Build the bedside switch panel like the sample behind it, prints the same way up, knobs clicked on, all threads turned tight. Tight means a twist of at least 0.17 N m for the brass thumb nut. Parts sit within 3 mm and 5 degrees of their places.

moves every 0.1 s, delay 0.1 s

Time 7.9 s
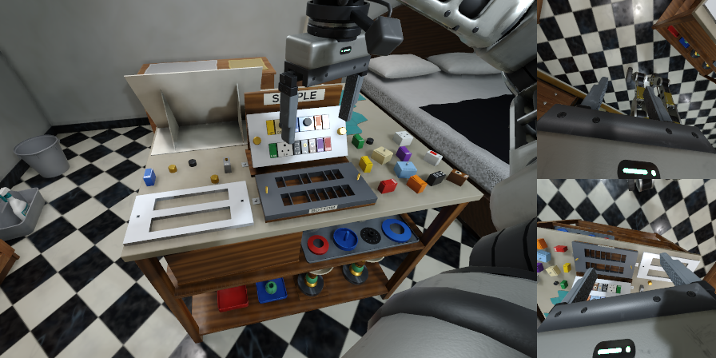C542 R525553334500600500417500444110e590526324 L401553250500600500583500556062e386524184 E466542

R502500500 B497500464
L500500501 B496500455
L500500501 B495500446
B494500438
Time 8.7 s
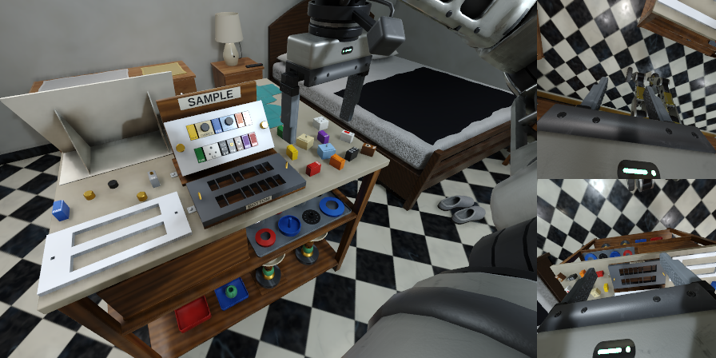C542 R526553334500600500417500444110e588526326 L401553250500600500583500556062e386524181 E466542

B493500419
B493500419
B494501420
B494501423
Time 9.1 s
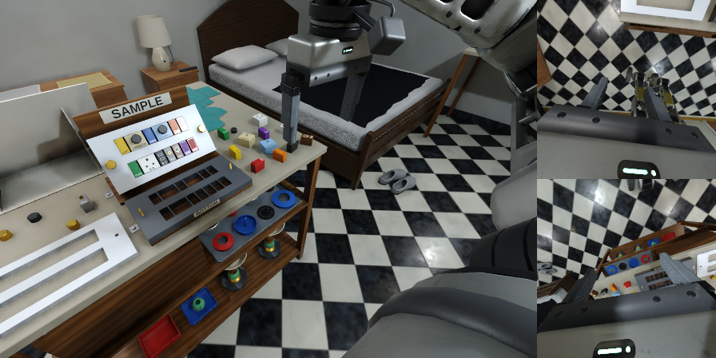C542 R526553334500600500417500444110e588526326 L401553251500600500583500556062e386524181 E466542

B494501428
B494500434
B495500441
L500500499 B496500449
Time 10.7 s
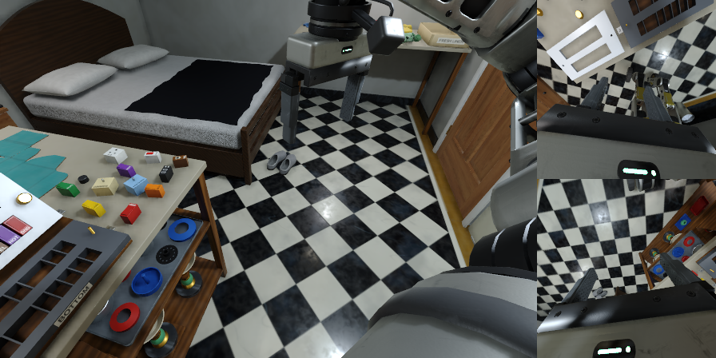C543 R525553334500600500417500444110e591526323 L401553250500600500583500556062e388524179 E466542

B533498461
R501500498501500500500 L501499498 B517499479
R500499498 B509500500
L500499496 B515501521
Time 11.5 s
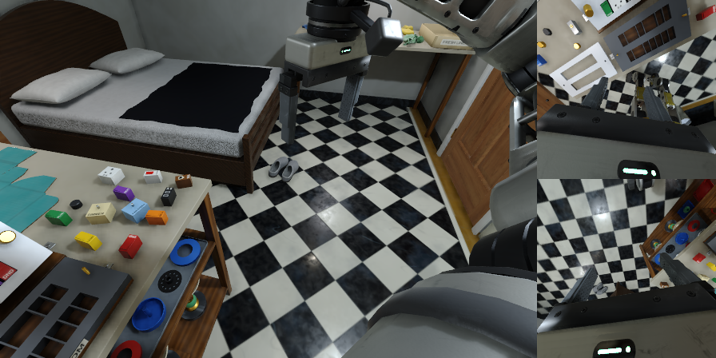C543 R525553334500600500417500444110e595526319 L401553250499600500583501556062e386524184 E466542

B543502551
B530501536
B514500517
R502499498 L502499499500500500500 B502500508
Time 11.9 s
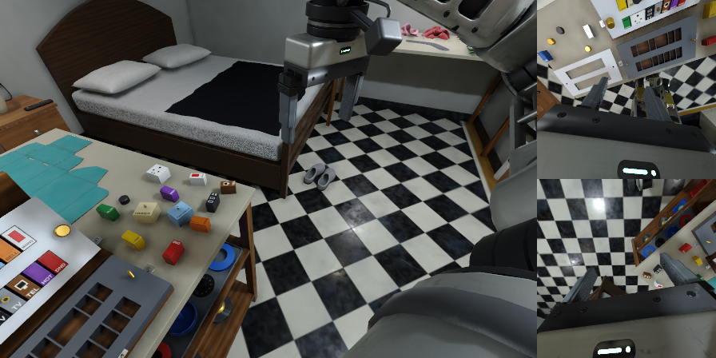C543 R525553334500600500417500444110e592526322 L401553250500600500583500556062e386524184 E466542

B497500512
R501499499 B498500524
L498501500 B499500536
R499500501 B500500547
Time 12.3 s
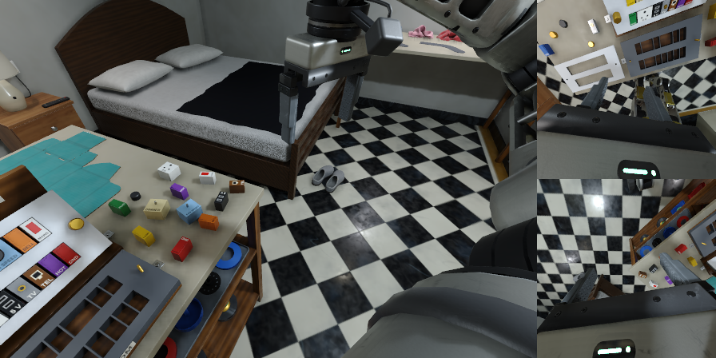C542 R525553334500600500417500444110e592526323 L401553250500600500583500556062e385524186 E466542

R499500500 L500500499 B500500556
B500500564
L500500499 B500500570
B499500575
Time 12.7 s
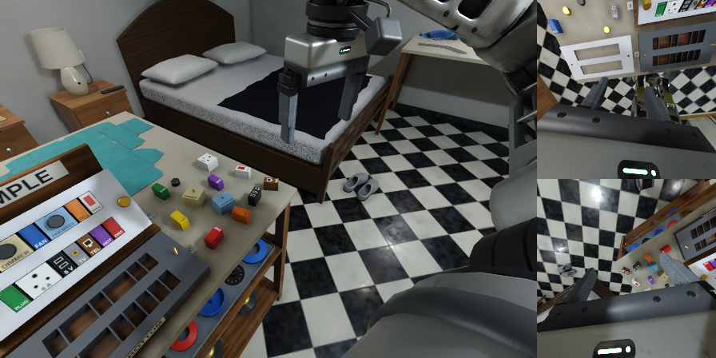C543 R525553334500600500417500444110e593526322 L401553250500600500583500556062e384524187 E466542

B499500579
B499500581
R499500500 B499500581
B499500579
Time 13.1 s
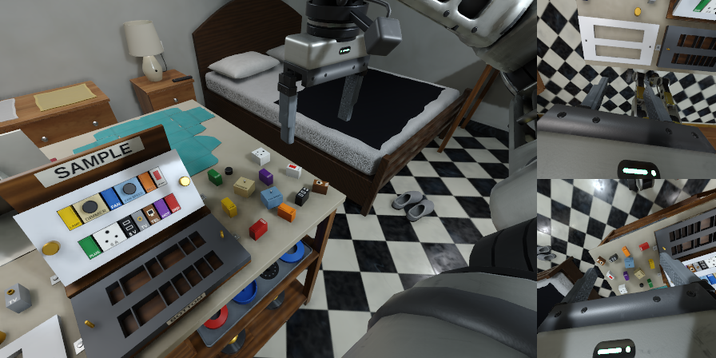C542 R525553334500600500417500444110e594526322 L401553250500600500583500556062e384524188 E466542

B499500576
B499500571
R501500500 B499500565
B500500558
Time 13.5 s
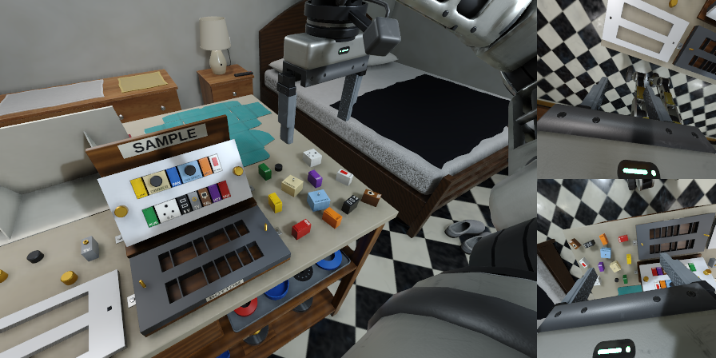C542 R525553334500600500417500444110e593526322 L401553250500600500583500556062e385524187 E466542

B500500549
L500500501 B500500539
R501500500 B499500528
B499500518
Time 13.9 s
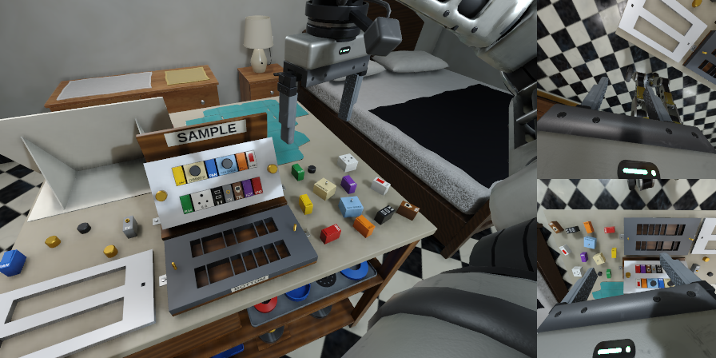C542 R525553334500600500417500444110e592526323 L401553250500600500583500556062e385524185 E466542

R502500500 L501500501
R501500500
L500500501
hold
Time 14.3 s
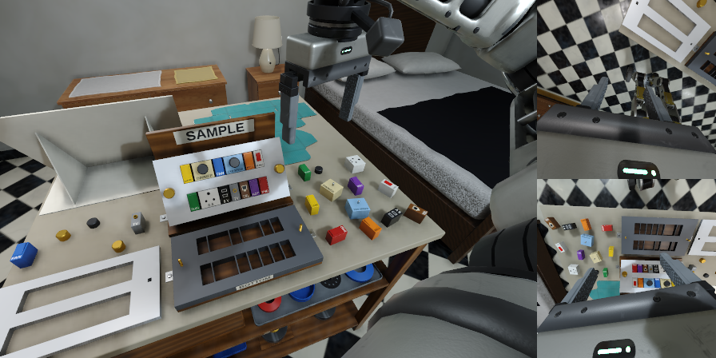C542 R525553334500600500417500444110e591526324 L401553250500600500583500556062e385524184 E466542

hold
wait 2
E511502
E536508
E567516
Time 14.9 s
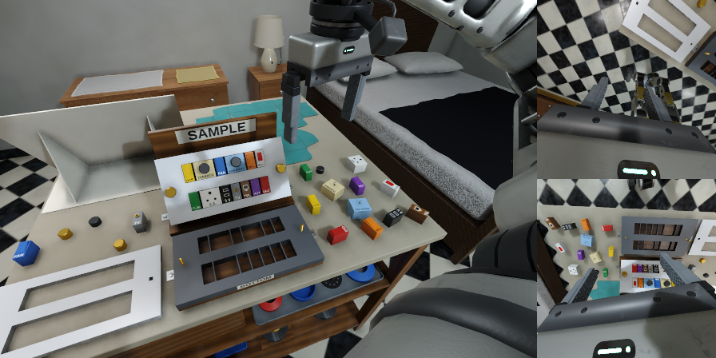C543 R527553333500600500416500446110e593526322 L401553252500600500584500554062e384524187 E467542

E589521
E590521
E569516
hold
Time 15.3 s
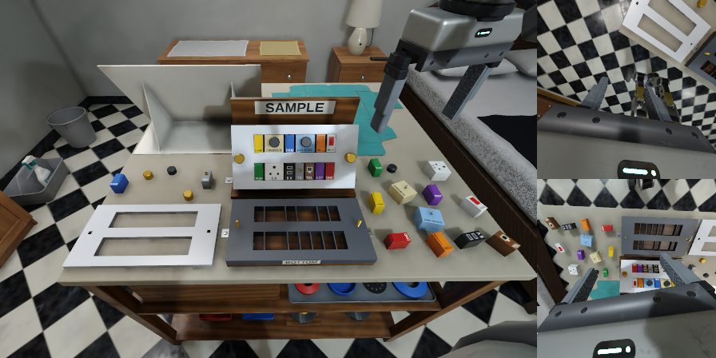C547 R561551320500600500403500478110e619524288 L415551286500600500597500523062e377522231 E487547

hold
hold
hold
hold
hold
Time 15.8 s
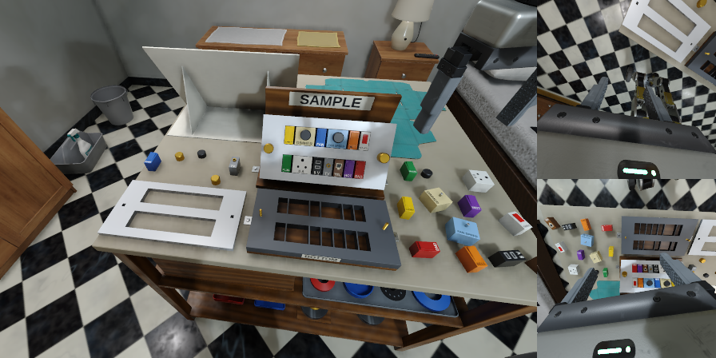C549 R569551315500600500401500487110e624524277 L420551295500600500599500513062e378522243 E492548

R502502500500500500460 L501501501
R509510500503501500460 L506507509502502500500
R519520501506502501467 L513514518504504500500
R530532502508503501500 L521521527505507501500
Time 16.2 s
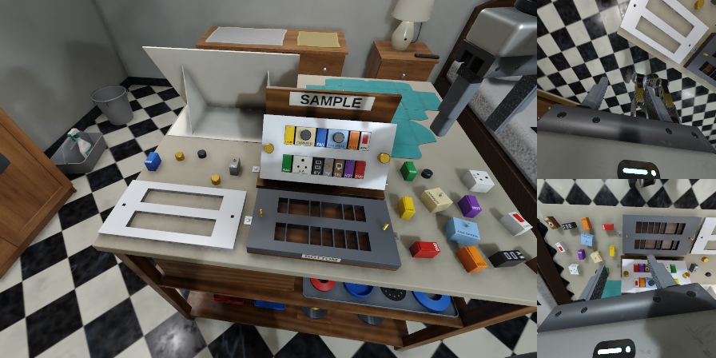C549 R572554315500600503401500488065e625525275 L422553297500600502599500512062e378522244 E492548

R538540502510504501500 L526526534507508501500
R542544502511504501500 L529529538508509500500
R542543501512504501500 L529529538508509500500
R542543501512504501500 L529529538509509500500
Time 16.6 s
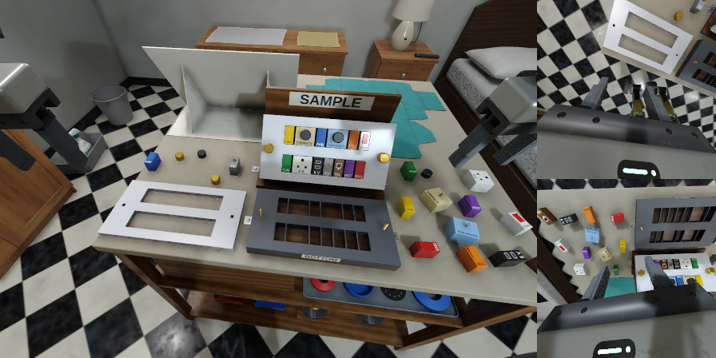C549 R588571316499598518400500493062e632532255 L433564312500599511600500500062e381523255 E492548

R540541501511504501500 L529529538509509499500
R533534501509503500500e499505462 L529529538508509499500e515507527
R524524501507502500500 L529529538508509499500
R513513502504501500500 L529529539509509498500
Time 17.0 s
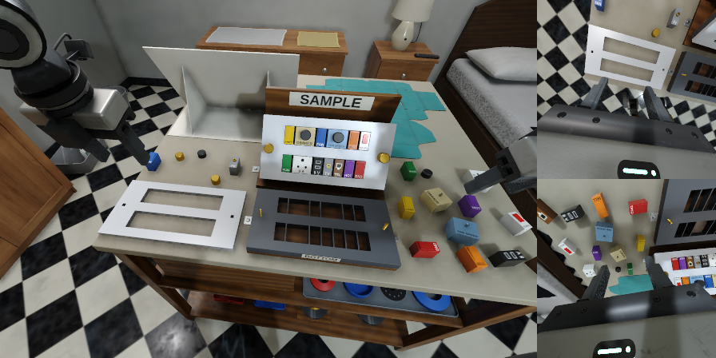C549 R603587316499595532400500498062e634534234 L446576327503597522599500486062e388526267 E492548

L528528537508509498500
L523523530507507499500
L517516522505505499500
L509508512503503499500
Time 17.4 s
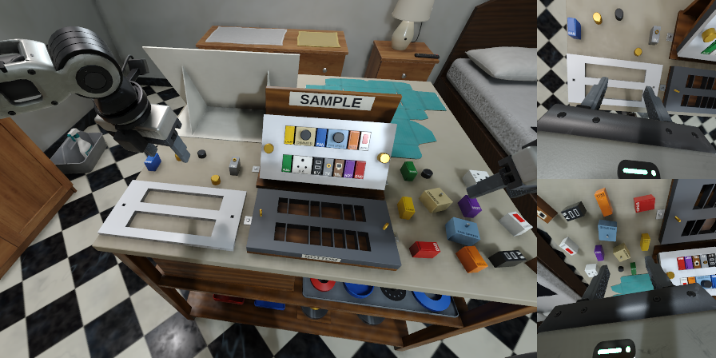C549 R605589316500594534400500499062e633535231 L457587341508595531597500475062e396532277 E492548

hold
hold
L499500500
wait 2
R504502502500507500478 L500500500
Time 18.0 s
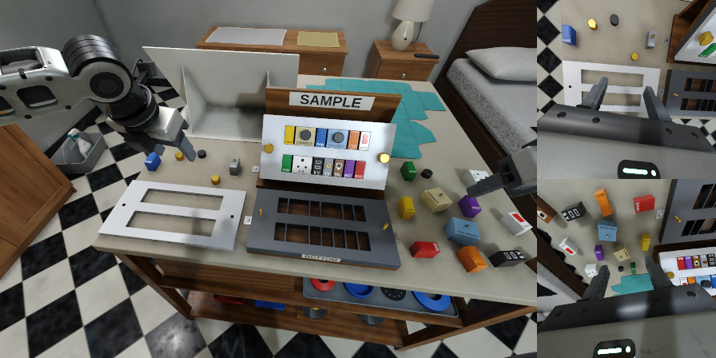C549 R605589316500594534400500499062e633535231 L458588343509594533596500473062e397533279 E492548

R508504505499514500500
R513507508498521500500
R516509510497527501500
R516510510497529501500
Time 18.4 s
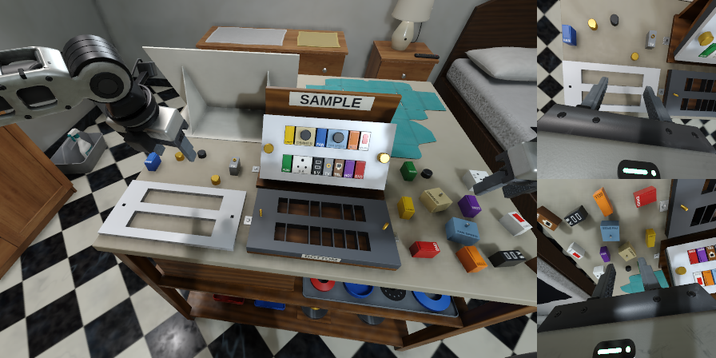C549 R608590318506594532401500517040e634534234 L458588343509594533596500473062e397533279 E492548

R516509510497529501500
R515509510497529501500
R514509512497529502500
R512510513498529502500
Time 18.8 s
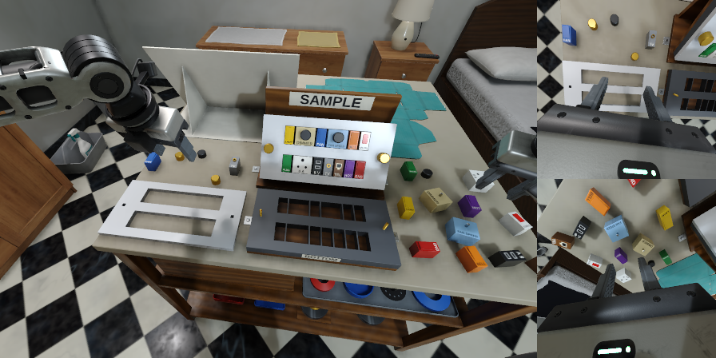C549 R615594322516596523417500556040e634534244 L458588343509594533596500473062e397533279 E492548

R510510513498530502500
R508509514498530502500
R506509515499529503500
R504510516499529503500
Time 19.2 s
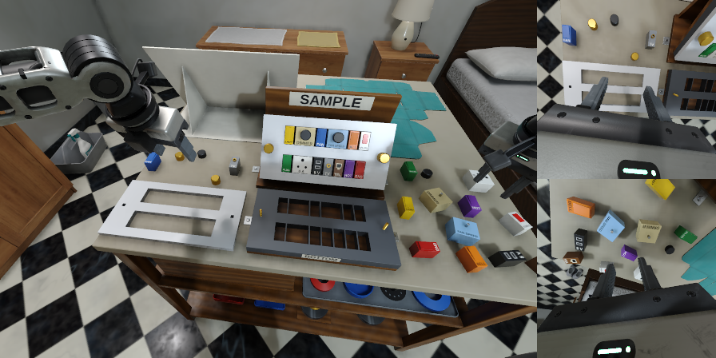C549 R619598328520597512449500586040e633534255 L458588343509594533596500473062e397533279 E492548

R502509516499529503500
R499508517500529503500
R497508517500529503500e491500526
R495508517500529503500e490498526
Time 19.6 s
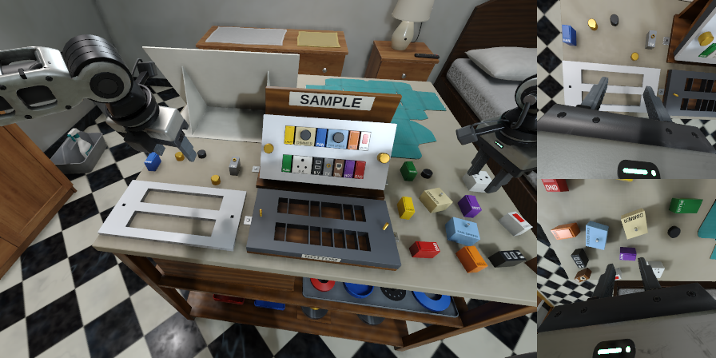C549 R620602335519598502490500599040e630535266 L458588343509594533596500473062e397533279 E492548

R494507518501529503500
R492507517501529502500
R491507517501529503500
R490506517502529503500
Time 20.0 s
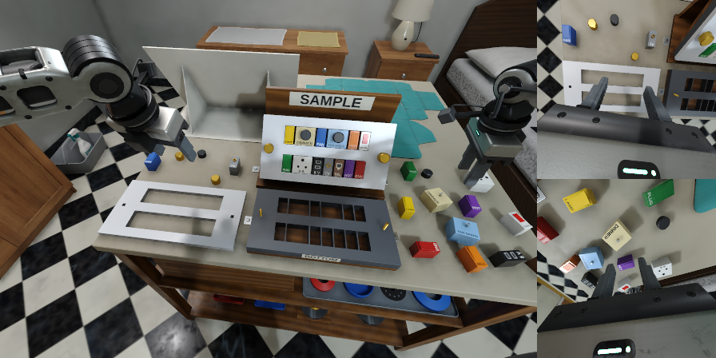C549 R618606342514599495532500595040e625535276 L458588343509594533596500473062e397533279 E492548

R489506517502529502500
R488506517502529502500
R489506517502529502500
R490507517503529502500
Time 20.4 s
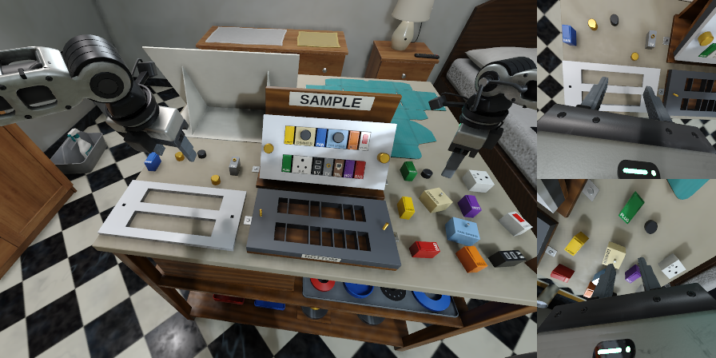C549 R613608350507599493569500573040e620537284 L458588343509594533596500473062e397533279 E492548

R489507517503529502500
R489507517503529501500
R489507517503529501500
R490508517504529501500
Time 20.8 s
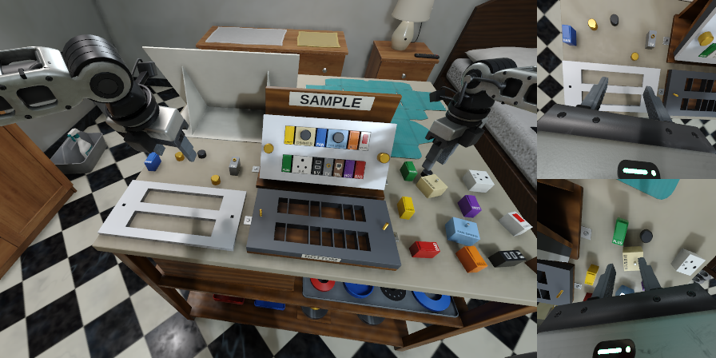C549 R609611357502600494593500537040e615540290 L458588343509594533596500473062e397533279 E492548

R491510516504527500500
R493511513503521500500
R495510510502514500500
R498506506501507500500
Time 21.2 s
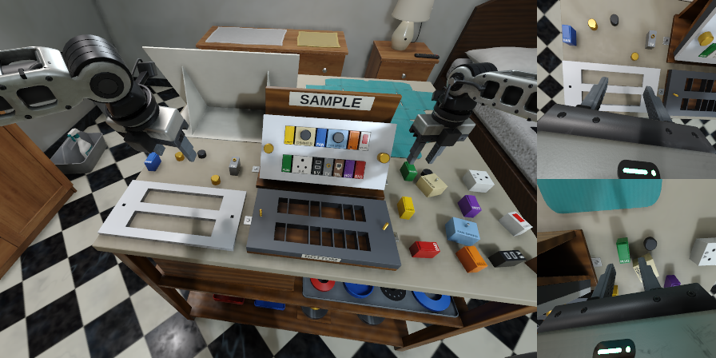C549 R605615363500600499600500500040e610542294 L458588343509594533596500473062e397533279 E492548

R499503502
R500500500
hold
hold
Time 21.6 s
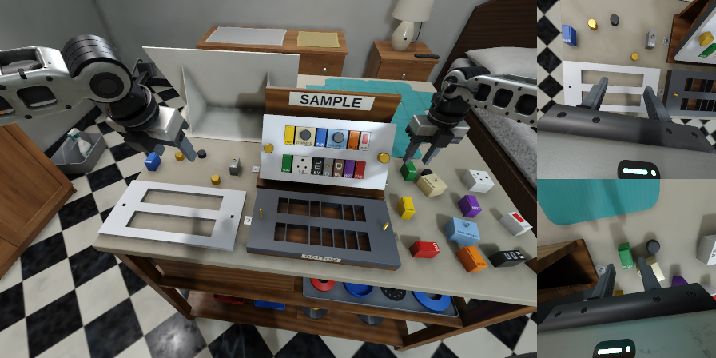C549 R604617365500600500600500494040e609543295 L458588343509594533596500473062e397533279 E492548

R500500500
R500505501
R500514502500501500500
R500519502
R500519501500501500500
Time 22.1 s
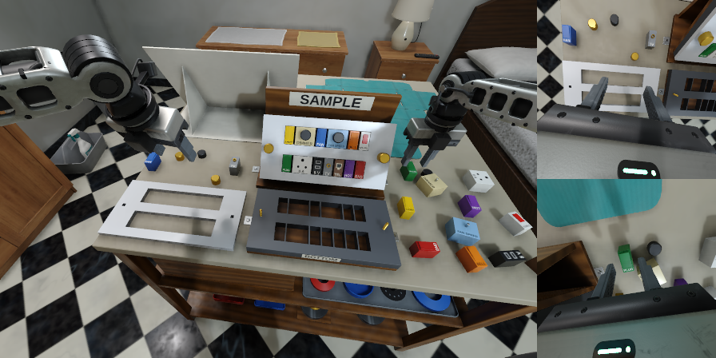C549 R604620365500600500600500493040e608545296 L458588343509594533596500473062e397533279 E492548

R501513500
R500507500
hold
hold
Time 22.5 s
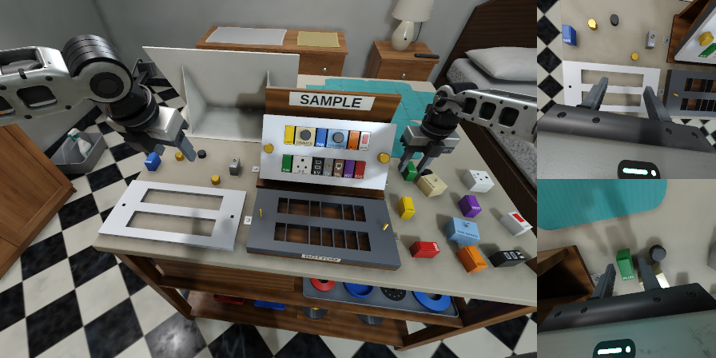C549 R605625366500600500600500492040e606547297 L458588343509594533596500473062e397533279 E492548

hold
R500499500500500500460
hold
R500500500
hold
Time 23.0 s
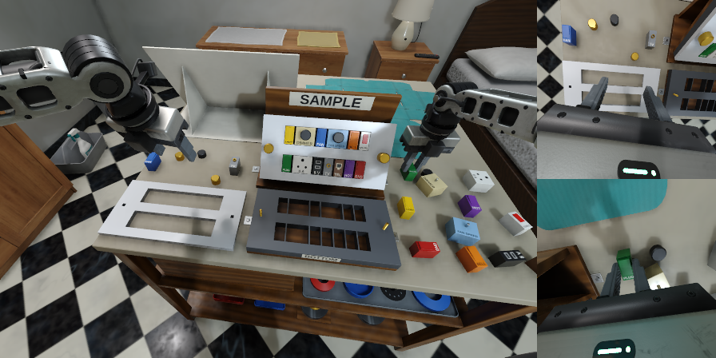C549 R604625366500600500600500492021e606547297 L458588343509594533596500473062e397533279 E492548

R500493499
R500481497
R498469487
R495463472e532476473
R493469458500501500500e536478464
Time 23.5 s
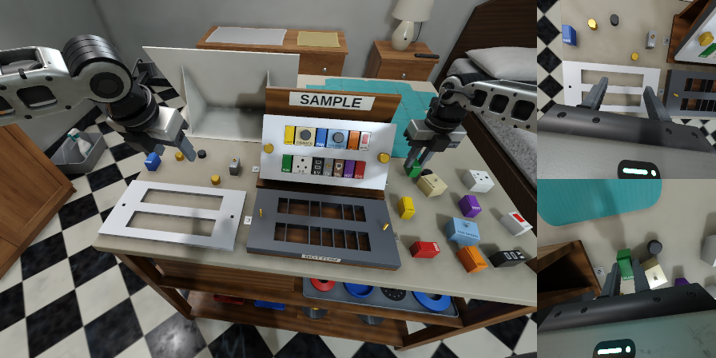C549 R604618363500600500600500492021e610544294 L458589343509594533596500473062e397533279 E492548

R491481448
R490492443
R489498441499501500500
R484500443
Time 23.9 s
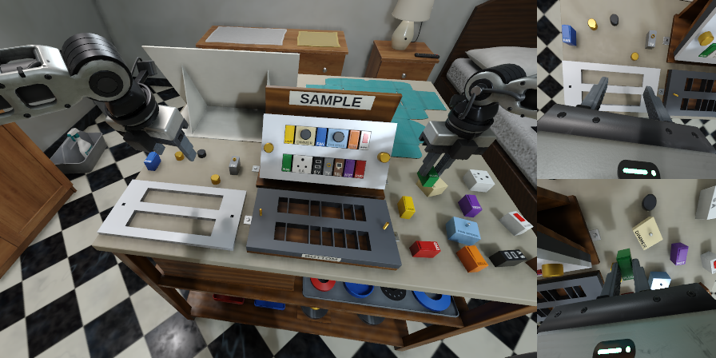C549 R600608343500600501600500492021e624536277 L458588343509594533596500473062e397533279 E492548

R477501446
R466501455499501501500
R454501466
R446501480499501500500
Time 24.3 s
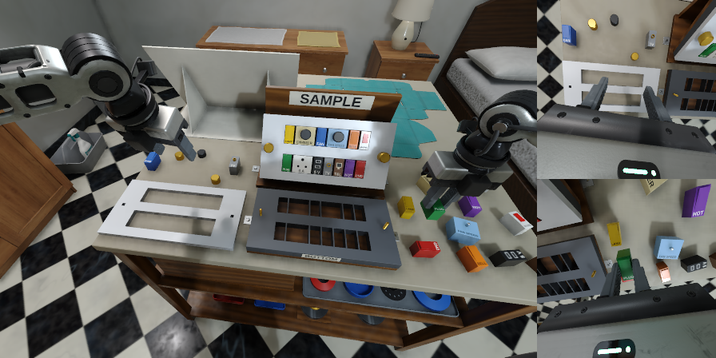C549 R591608321500600500600500490021e630536263 L458588343509594533596500473062e397533279 E492548

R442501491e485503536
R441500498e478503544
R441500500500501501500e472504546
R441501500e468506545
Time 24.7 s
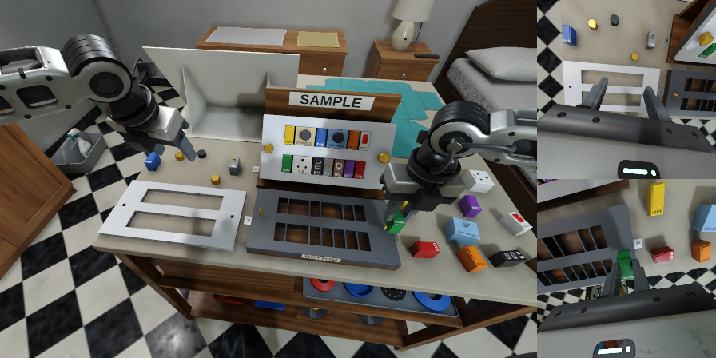C549 R567609316501600500599499489021e624538276 L458589343509594533596500473062e397533279 E492548

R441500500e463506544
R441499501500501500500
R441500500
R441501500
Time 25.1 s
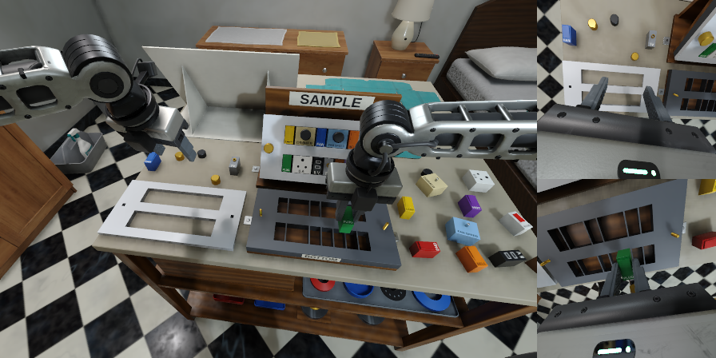C549 R542609316501600500599499488021e609540296 L458588343509594533596500473062e397533279 E492548

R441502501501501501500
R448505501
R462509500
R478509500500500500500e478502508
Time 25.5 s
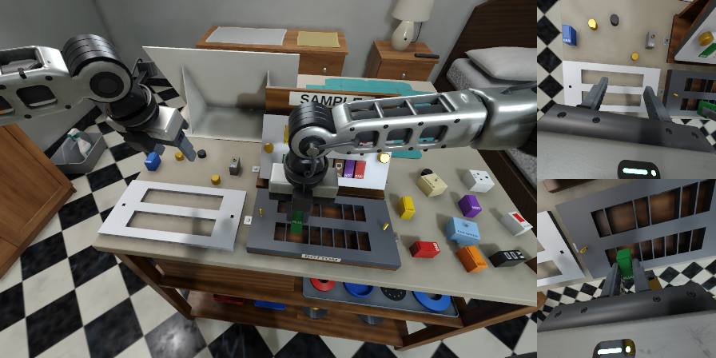C549 R518610317500600500599500487021e588544308 L458588343509594533596500473062e397533279 E492548

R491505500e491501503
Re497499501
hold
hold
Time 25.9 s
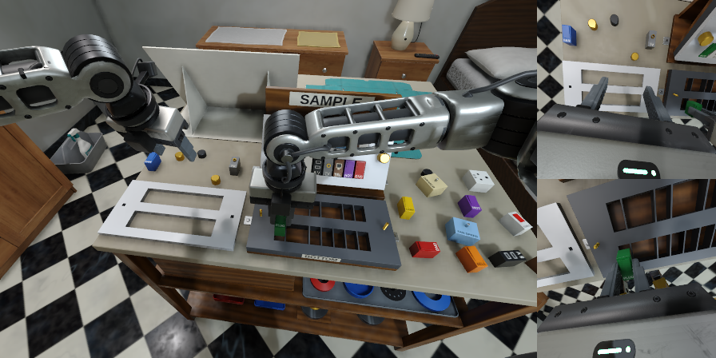C549 R512612317500600500599499487021e582545310 L458588343509594533596500473062e397533279 E492548

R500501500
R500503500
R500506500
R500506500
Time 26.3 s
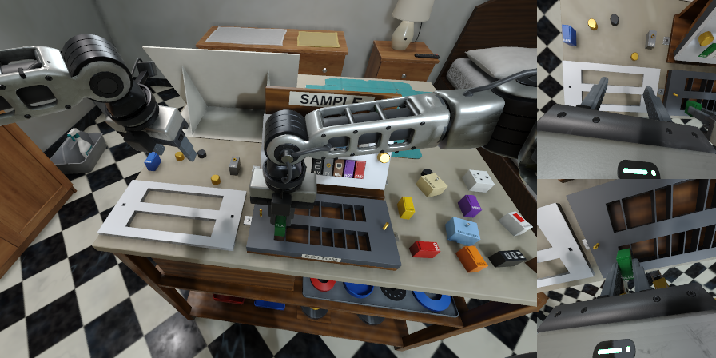C549 R512613317500600500599500487021e582545310 L458588343509594533596500473062e397533279 E492548

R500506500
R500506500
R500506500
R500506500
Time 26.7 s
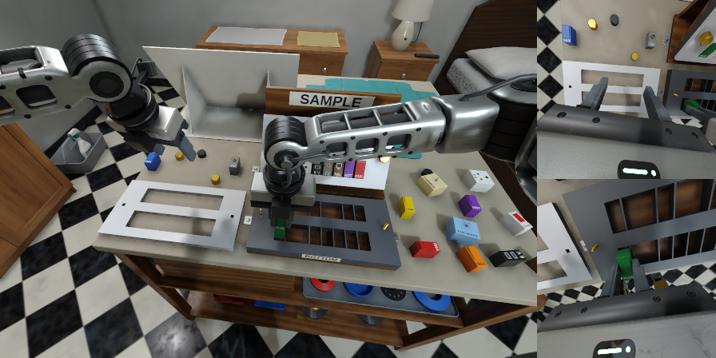C549 R512615317500600500599500487021e582546310 L458588343509594533596500473062e397533279 E492548

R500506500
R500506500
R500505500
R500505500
